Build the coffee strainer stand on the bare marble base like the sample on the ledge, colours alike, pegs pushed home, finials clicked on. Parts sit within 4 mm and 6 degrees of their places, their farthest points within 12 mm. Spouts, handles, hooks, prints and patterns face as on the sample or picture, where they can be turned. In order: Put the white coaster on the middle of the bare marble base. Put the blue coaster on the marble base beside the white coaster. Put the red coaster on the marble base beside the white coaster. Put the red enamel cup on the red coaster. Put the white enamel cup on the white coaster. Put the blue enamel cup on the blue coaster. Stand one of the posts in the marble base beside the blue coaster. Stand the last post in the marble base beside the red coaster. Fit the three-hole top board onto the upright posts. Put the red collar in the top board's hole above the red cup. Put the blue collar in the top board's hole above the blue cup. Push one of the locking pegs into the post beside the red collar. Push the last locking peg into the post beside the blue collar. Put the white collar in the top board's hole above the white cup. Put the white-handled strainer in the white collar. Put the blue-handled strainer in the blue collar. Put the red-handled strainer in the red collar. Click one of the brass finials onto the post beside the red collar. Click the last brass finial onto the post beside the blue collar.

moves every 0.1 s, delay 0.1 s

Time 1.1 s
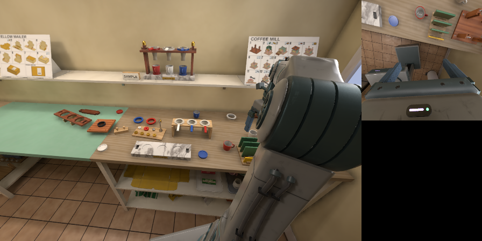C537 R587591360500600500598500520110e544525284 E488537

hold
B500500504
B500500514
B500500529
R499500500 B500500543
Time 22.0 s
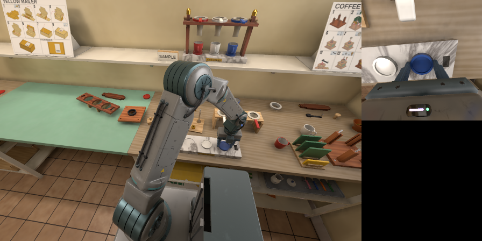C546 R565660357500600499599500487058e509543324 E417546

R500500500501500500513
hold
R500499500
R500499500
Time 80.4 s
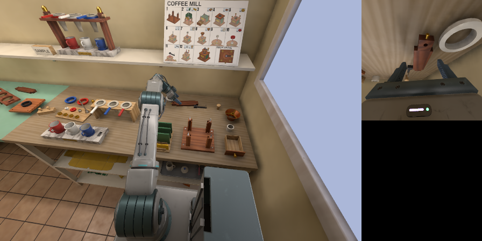C546 R502657457560579514477500597081e474590364 E417546

hold
R500501500
R503505501
R507509501
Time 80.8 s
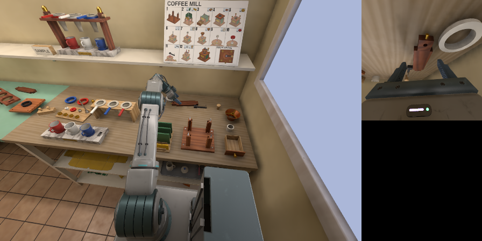C546 R503657458560579514477500597081e475590364 E417546

R510513502
R511515503
R510514503
R508511501
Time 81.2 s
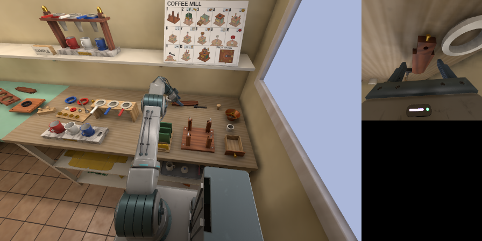C546 R506663459560579514477500597081e476594365 E417546

hold
R501501500
hold
hold
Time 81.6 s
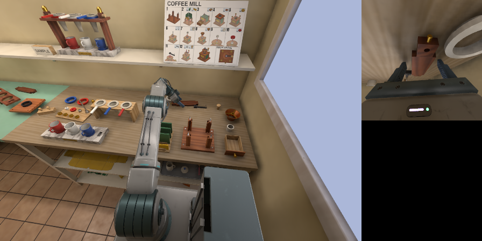C546 R508665459560579514477500597081e477596366 E417546

R500500500500501500460
R500500500500501500460
R500500499500500500460
R500499500500499500460
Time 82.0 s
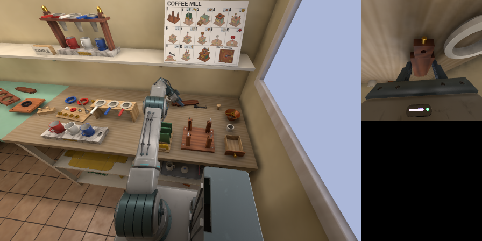C546 R508665459560579513478500598049e477597366 E417546

R500499500500500500490
R500500500500500500490
R500500499500500500490
hold
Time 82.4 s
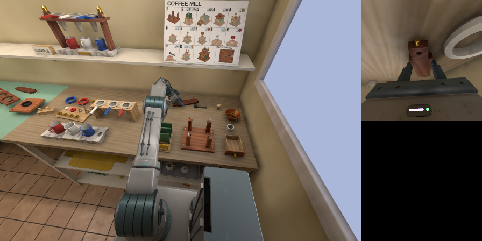C546 R508665459560579514478500597049e477596366 E417546

R500499500
hold
hold
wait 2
R500490499
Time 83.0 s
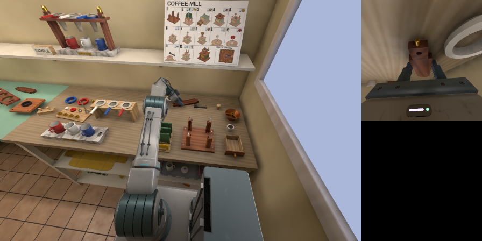C546 R508665459560579514478500597049e477596366 E417546

R499480497e504484496
R495471486
R491467473500500501500
R484467462500501503500
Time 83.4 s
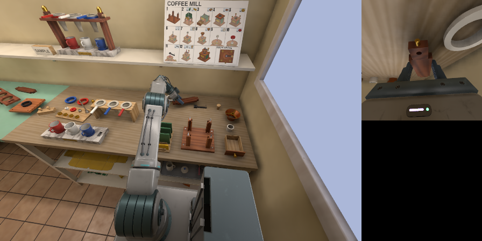C546 R507658456560579514478500597049e478589363 E417546

R477471458500502507500
R469475460499503512500
R463477462498503516500
R459478464498504518500
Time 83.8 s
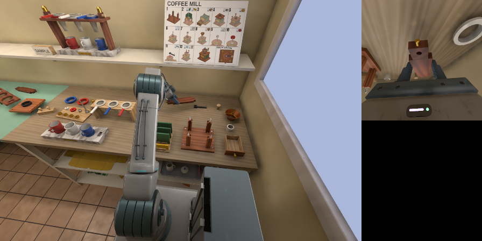C546 R496644438550586512480497598049e479559349 E417546

R457478465499504519500
R457477466499504520500e513470472
R456477465498504520500
R456477466498504520500
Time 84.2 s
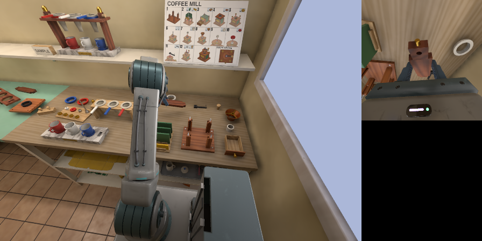C546 R478635423525596509486494599049e483545337 E417546

R455478467499503520500
R454479468499503520500
R453480469498504520500
R450483472498504520500
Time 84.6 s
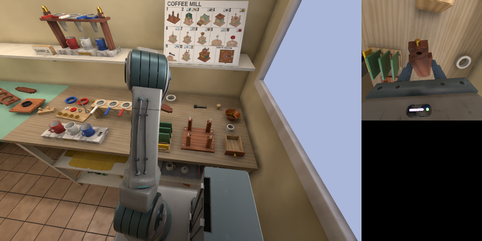C546 R461627411501600508492493599049e485538328 E417546

R448485474499504520500
R447487476499503520500
R446488478499503521500
R445489478499504521500e507496491
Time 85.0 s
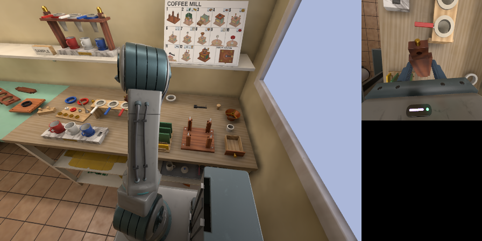C546 R440621399474596506500493600049e486533319 E417546

R445490478499504520500
R445492478499503520500
R445495479499503520500
R445500479499504520500
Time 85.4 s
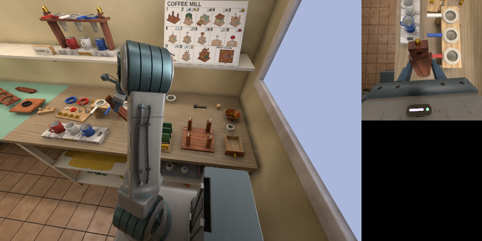C546 R417617389448585507506495600049e487531316 E417546

R446505479499504520500
R452512482499503519500
R460517485499503516500
R476518492500502510500
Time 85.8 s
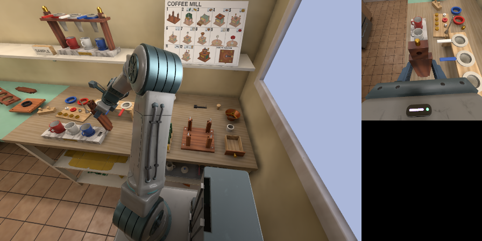C546 R395620380427568509512499599049e493536322 E417546

R490517497
R498510501
hold
hold
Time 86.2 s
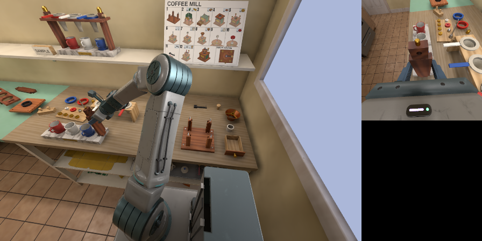C546 R389627378422562510514500599049e497544331 E417546

hold
R500500500
R499500500
R496500501
R491500503499500500500
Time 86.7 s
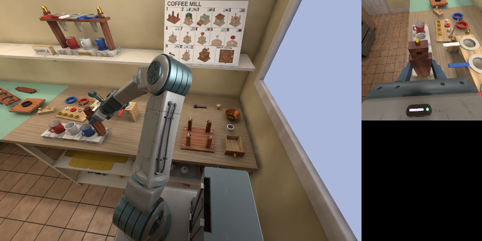C546 R388627378422562510514500599049e497544332 E417546

R487501504
R486501504499500501500
R488501503
R491502502
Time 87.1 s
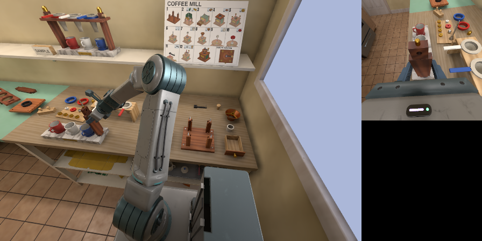C546 R384627379422561510513502599049e494545334 E417546

R494504501
R498507501
R499511500
R499514501
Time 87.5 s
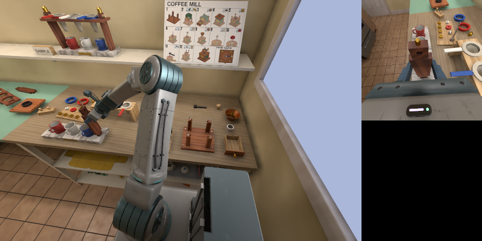C546 R381628380421561509513502599049e491546336 E417546

R499515501
hold
hold
hold
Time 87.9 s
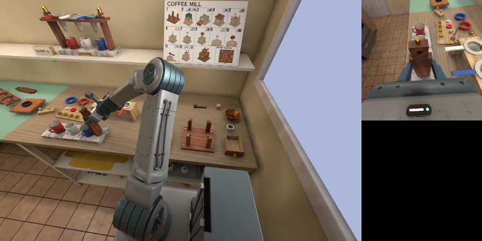C546 R381630380421560509513502599049e492548338 E417546

R499509501
R498514501500499498500
R498516501
R498515501500500498500
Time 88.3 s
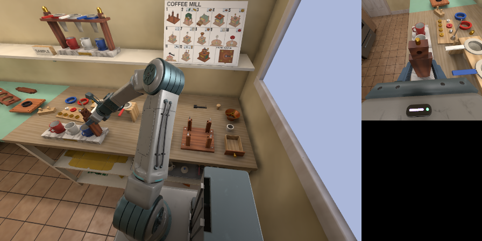C546 R381632380421561508512502599049e492549339 E417546

R500514501
hold
hold
R499510501
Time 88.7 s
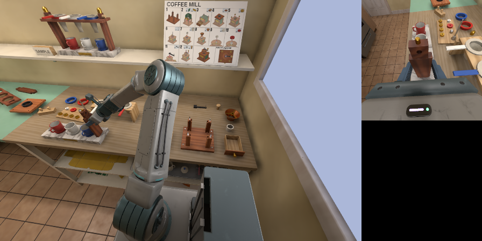C546 R380632380421560509512501599049e492550341 E417546

R499506501499500498500
R499503500499500499500
R500500500500500500515
hold
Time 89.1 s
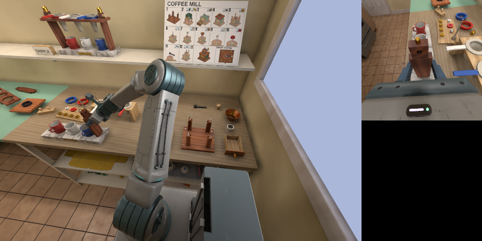C546 R381632380421560509512501599049e493550340 E417546

hold
R500500499
hold
hold
R499493500
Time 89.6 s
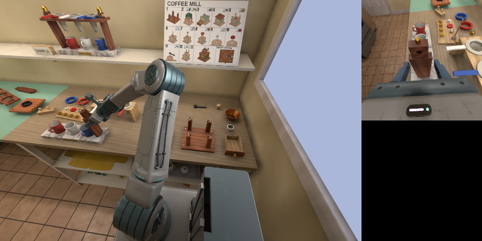C546 R381632380421560509512501599064e493550339 E417546

R498485500
R497476501
R496473501
R497476501
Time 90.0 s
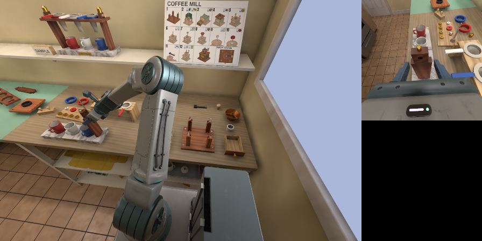C546 R380626380421560509512501599064e492546336 E417546

R498483500
R499491501
hold
hold
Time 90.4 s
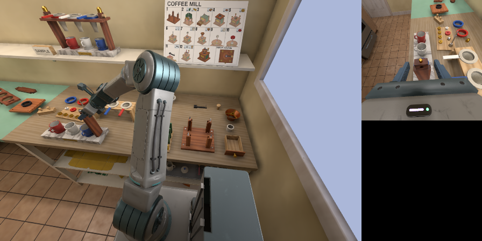C546 R379619380421561509512501599064e489541331 E417546

R500500500500500501460
R500500499500500500460
R500501500500500500460
R500501500500500500468
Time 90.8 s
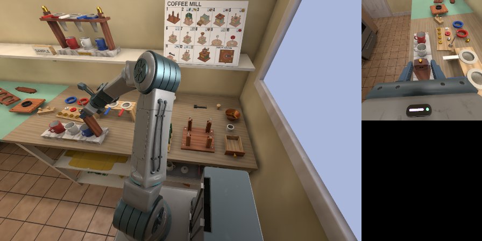C546 R379618380421560509512501599032e490541331 E417546

hold
hold
R499505500
R499510500
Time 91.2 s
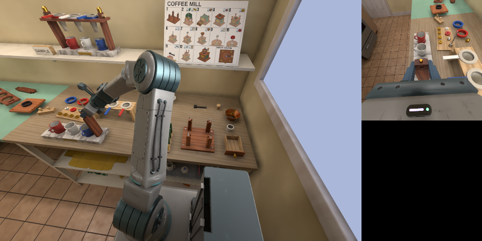C546 R379618380421560509512501599032e490541331 E417546

R498514500
R498518501
R499519501
hold
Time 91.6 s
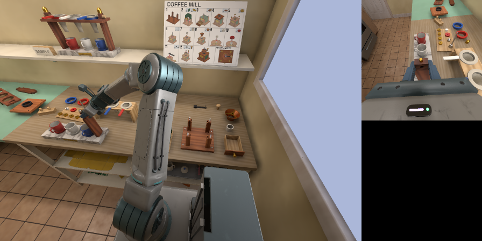C546 R378620380419558510512500599032e491544334 E417546

hold
hold
R499509501499500498500
R499506501499500499500
R500503500499500500500
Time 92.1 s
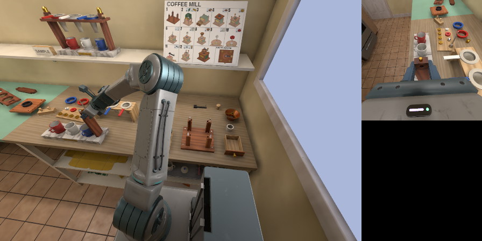C546 R378620380419558510512500599032e491544334 E417546

R500501500500500500532
hold
R499500500
hold
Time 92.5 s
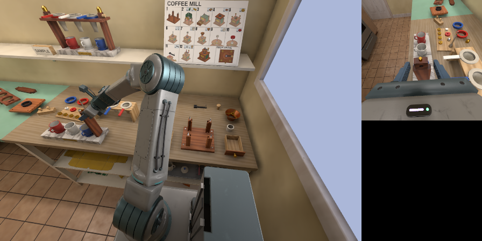C546 R379620380419558510512500599064e492544333 E417546

hold
hold
R507495499
R515489499
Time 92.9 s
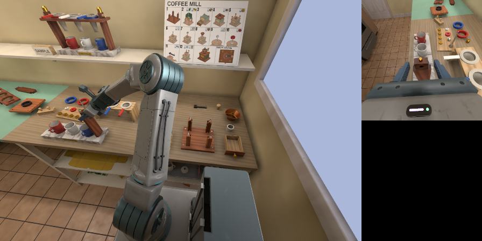C546 R379620379419558510512501599064e492544333 E417546

R526482498
R535479499499502500486
R542482507498506500500
R545489516497510499500e511486471
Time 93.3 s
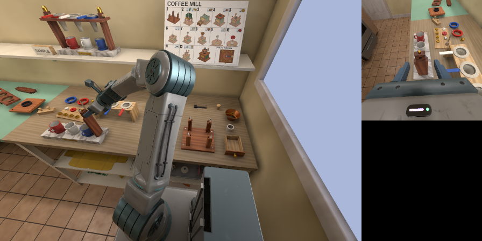C546 R391612379420559511515501599051e499539325 E417546

R542498525496514498500e503488478
R537505529496516497500e499492487
R535509531496517497500e497495494
R536511532495518497500e495496496
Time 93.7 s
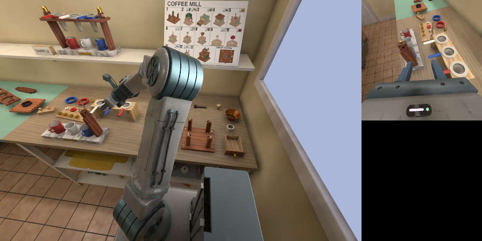C546 R409612390425562524535506594050e501534316 E417546

R536510531496518496500e493497497
R535510531496517496500e491497498
R535509531496517497500
R536510531496518497500
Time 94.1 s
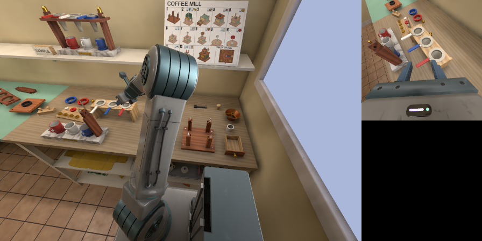C546 R424616403436567538558510581050e499533315 E417546

R537510530496518497500
R536509529496517497500
R536509530496517496500
R536510529495517496500
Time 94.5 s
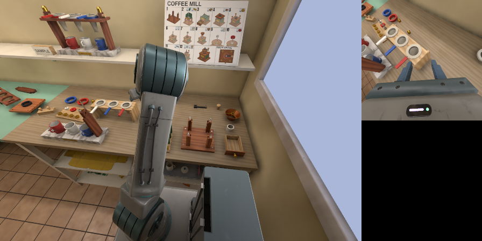C546 R441621418452573549579511560050e493533317 E417546

R534509527496517497500
R531508524497515497500
R523506518498511498500
R514503512498507498500
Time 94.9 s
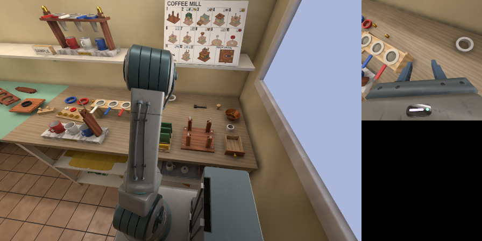C546 R453624427465577553589511543050e488534321 E417546

R507502506499504499500
hold
hold
hold
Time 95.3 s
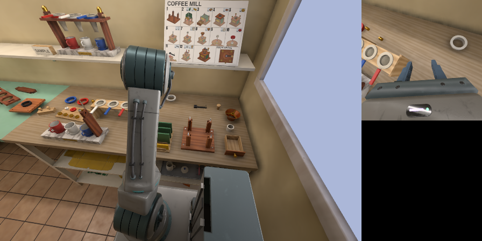C546 R456625430468578554592511539050e486535323 E417546

hold
B502500500
B505500500
B510500500
B513500500
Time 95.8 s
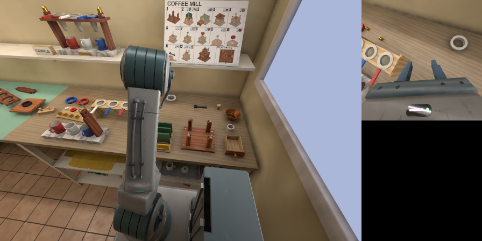C546 R456625430468578554592511539050e486535323 E417546

B517500500
B521500500
B525500501
B528500501
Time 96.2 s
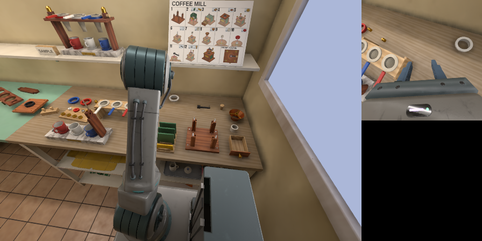C546 R456625430468578554592511539050e486535323 E417546

B531500501
B535500501
B539500501
B542500501
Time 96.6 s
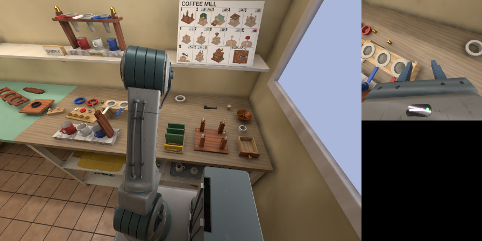C546 R456625430468578554592511539050e486535323 E417546

B545500500
B548500500
B551500501
B554500501
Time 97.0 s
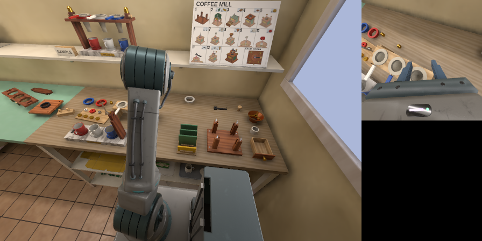C546 R456625430468578554592511539050e486535323 E417546

B557500501
B559500501
B561500501
B564500501
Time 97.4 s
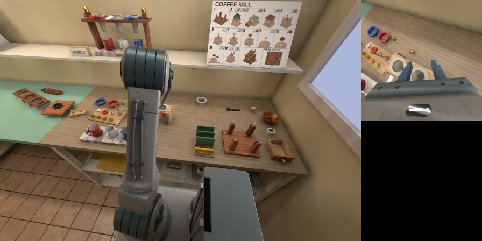C546 R456625430468578554592511539050e486535323 E417546

B567500501
B568500501
B570500501
B571500501
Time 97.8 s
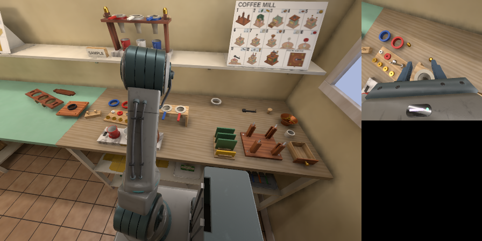C546 R456625430468578554592511539050e486535323 E417546

B573500501
B574500501
B576500501
B576500501
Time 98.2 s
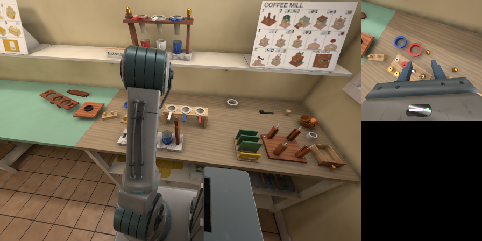C546 R456625430468578554592511539050e486535323 E417546

B577500501
B577500501
B578500502
B578500502
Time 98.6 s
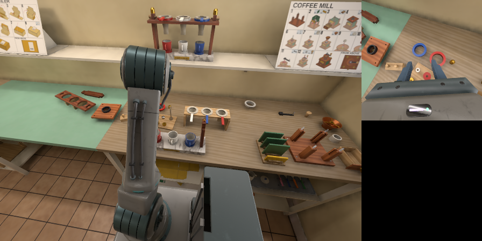C546 R456625430468578554592511539050e486535323 E417546

B578500502
B578500501
B577500501
B577500501
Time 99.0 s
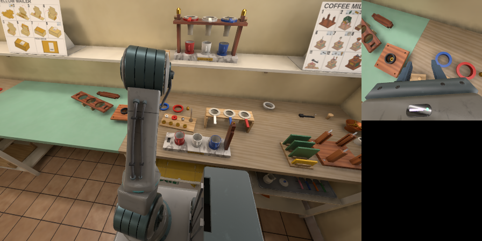C546 R456625430468578554592511539050e482535323 E417546

B576500501
B575500501
B573500501
B572500501
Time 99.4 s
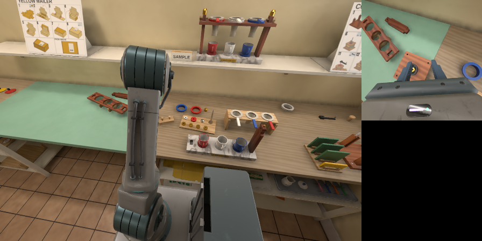C546 R456625430468578554592511539050e486535323 E417546

B571500501
B569500501
B567500501
B565500501
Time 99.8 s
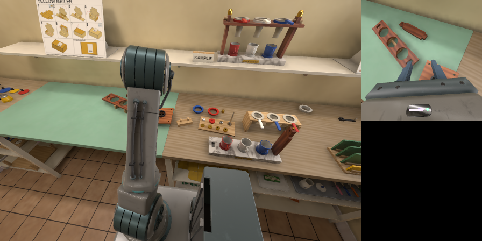C546 R456625430468578554592511539050e483535323 E417546

B563500501
B560500501
B557500501
B555500501
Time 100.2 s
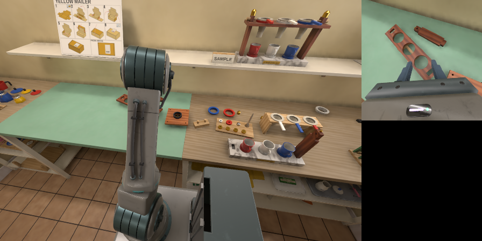C546 R456625430468578554592511539050e483535323 E417546

B553500501
B550500501
B546500501
B543500500
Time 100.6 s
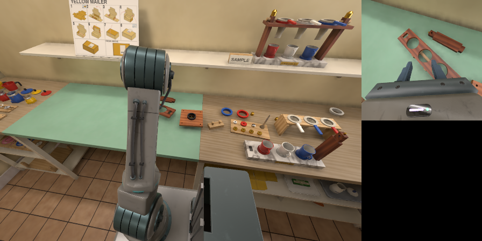C546 R456625430468578554592511539050e487535323 E417546

B540500500
B537500500
B533500501
B529500501
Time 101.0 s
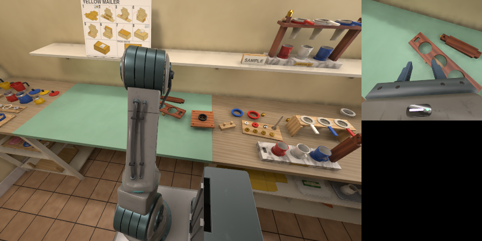C546 R456625430468578554592511539050e485535323 E417546

B526500500
B522500500
B518500500
B514500500
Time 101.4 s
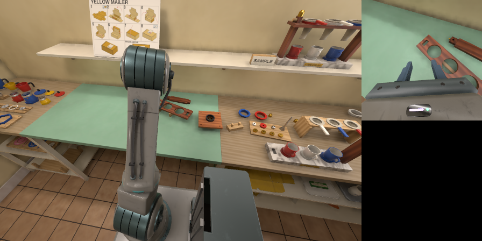C546 R456625430468578554592511539050e486535323 E417546

B511500500
B507500500
B504500500
hold
